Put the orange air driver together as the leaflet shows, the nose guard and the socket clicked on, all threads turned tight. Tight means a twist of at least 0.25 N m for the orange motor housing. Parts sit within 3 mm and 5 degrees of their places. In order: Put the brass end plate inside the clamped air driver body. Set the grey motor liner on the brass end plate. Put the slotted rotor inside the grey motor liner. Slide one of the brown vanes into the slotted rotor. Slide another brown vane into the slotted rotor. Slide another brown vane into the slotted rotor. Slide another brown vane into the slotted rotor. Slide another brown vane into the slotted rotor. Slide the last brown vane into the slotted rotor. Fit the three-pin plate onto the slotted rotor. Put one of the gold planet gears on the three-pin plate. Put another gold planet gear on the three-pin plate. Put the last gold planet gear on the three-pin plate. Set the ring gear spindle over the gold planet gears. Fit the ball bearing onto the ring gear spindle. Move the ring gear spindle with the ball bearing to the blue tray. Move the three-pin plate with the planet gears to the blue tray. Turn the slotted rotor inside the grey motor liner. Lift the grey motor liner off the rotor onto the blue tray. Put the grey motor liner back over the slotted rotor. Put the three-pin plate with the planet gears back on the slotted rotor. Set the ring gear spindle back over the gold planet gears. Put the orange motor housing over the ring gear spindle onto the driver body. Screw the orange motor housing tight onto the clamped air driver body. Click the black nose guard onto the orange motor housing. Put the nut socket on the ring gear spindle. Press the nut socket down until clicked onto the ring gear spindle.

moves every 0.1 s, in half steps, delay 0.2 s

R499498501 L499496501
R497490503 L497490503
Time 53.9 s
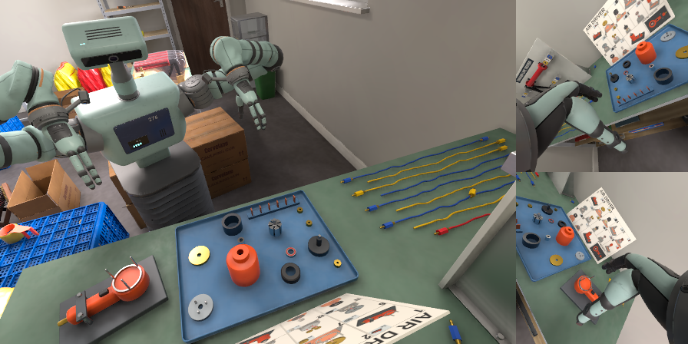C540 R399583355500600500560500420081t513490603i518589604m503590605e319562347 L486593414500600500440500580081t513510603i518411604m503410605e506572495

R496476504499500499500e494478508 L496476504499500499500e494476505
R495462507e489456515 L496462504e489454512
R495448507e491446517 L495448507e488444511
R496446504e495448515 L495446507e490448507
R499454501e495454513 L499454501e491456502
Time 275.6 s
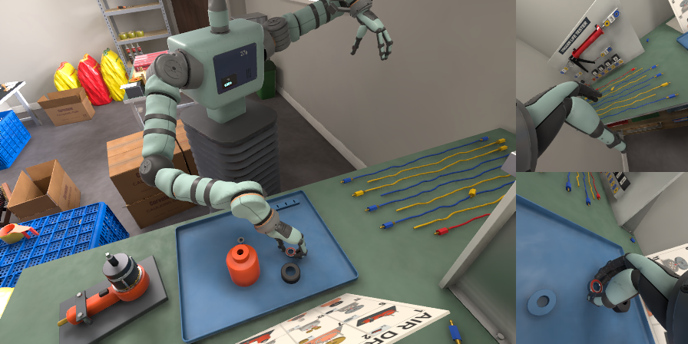C540 R506651341500600500592500460023t513520605i520556605m505555605e419607383 L578565449500600500433500575081t513510603i518411604m503410605e585538536

Rt501512497i499497499m500496498
Rt501512497m500496498
Ri499494499m500495499
Rm500495499
hold
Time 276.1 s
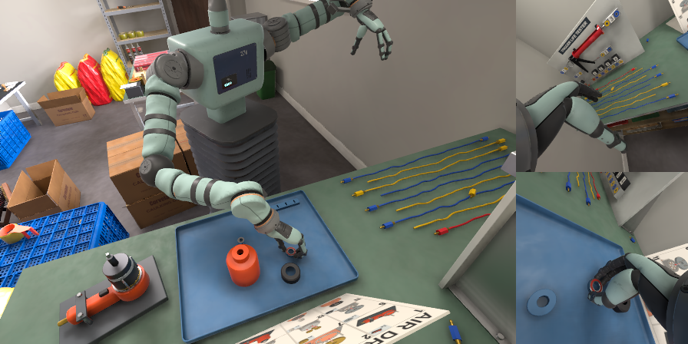C540 R506651341500600500592500460021t513522604i520556605m505555605e419607383 L578565449500600500433500575081t513510603i518411604m503410605e585538536

hold
R499474501t500507499i499496499m500497499
R497446503500502500500
R499422501500504500500
R500406503500506500500
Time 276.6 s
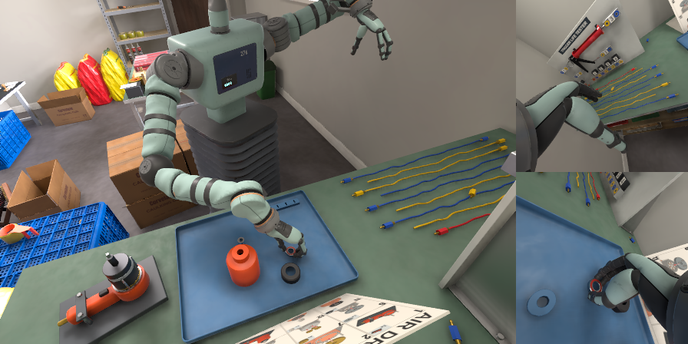C540 R506650341500600500592500460021t513522604i520556606m506554605e419606382 L578565449500600500433500575081t513510603i518411604m503410605e585538536

R500398503500508500500
R499394501501510499500
R492394500501510499500t501509498
R479398498500508500500t501510497i500495498m500496498
R456410494500510500500t501511497
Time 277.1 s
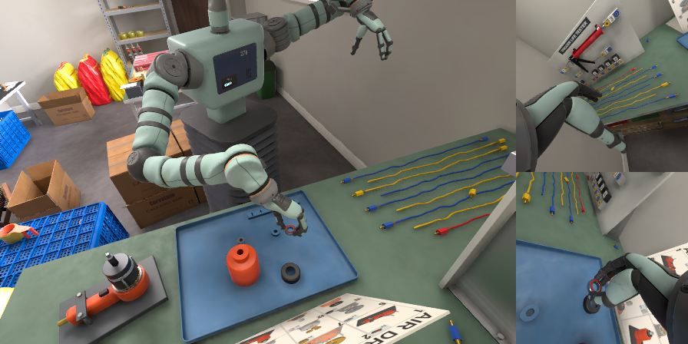C540 R506625341500600500589500454021t513521604i520556606m506554605e417595376 L578565449500600500433500575081t513510603i518411604m503410605e585538536

R434426487500514500500
R416450479501516501500i499494499e440470503
R404472474501516501500t500510498
R401488471500516500500
R400496470500516500500
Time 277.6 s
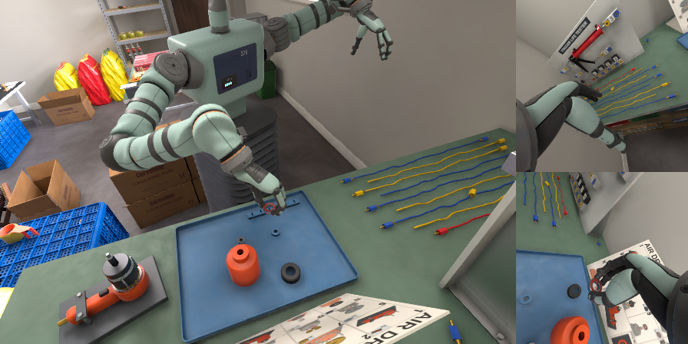C540 R492603338500600500583500444020t513522604i520556605m506554605e407583373 L578565449500600500433500575081t513510603i518411604m503410605e585538536

R400498470500518500500
R401498471500518500500t501507499i499496499m499497499e438482529
R401498471500518503500t501508498e445484531
R399498472500518503500t501509498i499495499m500496499e446480533
R399498475500518500500t501511497i499494498e450484534
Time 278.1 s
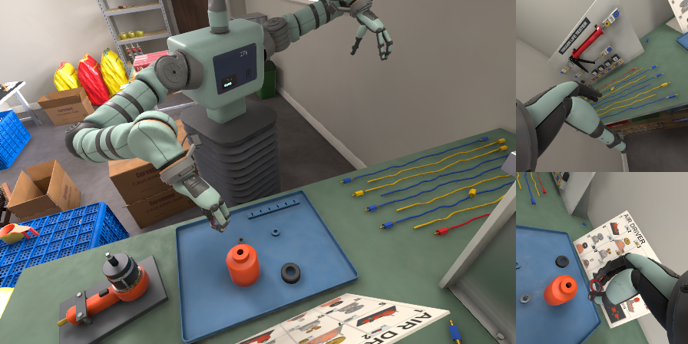C540 R465602329501600500572499431021t513522604i520555605m506554605e385577381 L578565449500600500433500575081t513510603i518411604m503410605e585538536

R399498478500518500500e453492537
R396496484500518503500m500495498e457492536
R396498489500518503500
R397500494500518500500
R397502499500518500500
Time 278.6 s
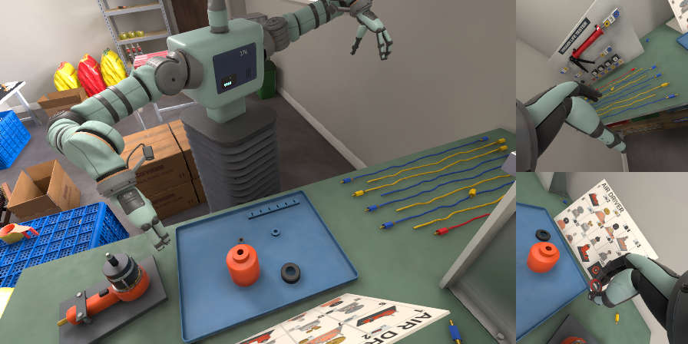C540 R437602322501600500560500420020t513522604i520556605m506555605e371573391 L578565449500600500433500575081t513510603i518411604m503410605e585538536

R403510507500516503500
R416518511500514503500
R446526511501510501500
R474530507501506501500
R493520504t501508498i499495499m499497499
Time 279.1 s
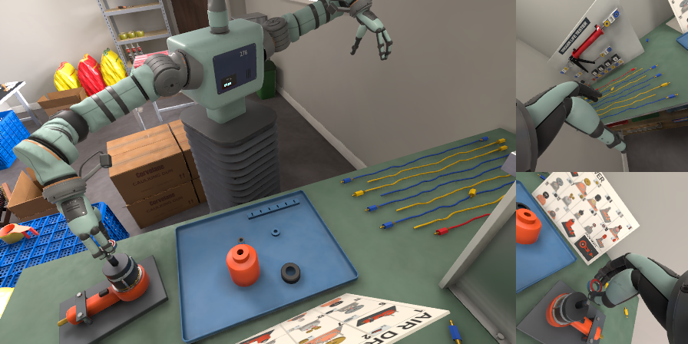C540 R411605321501600500547499412020t513522604i520555605m506554605e362578403 L578565449500600500433500575081t513510603i518411604m503410605e585538536

Rt501507499i500496499
hold
hold
R500496503
hold
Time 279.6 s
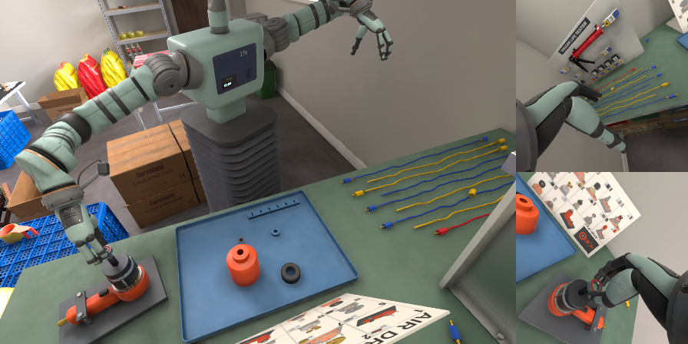C540 R407610322500600500545500411021t513522605i520556605m505554605e361581405 L578565448500600500433500575081t513510603i518411604m503410605e585538536

hold
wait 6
R501498501
R501500501
hold
R500498503
